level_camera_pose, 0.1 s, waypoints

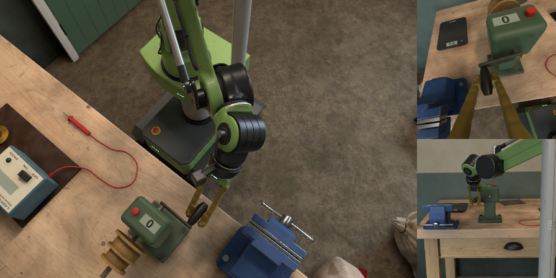R -49 781 143, -37 80 -48, -78 1 62, 20. Camera 1751, -3 92 40, 100 3 0
R488695286463580452422501562020

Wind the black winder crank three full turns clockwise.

R486682287462579452421500562000
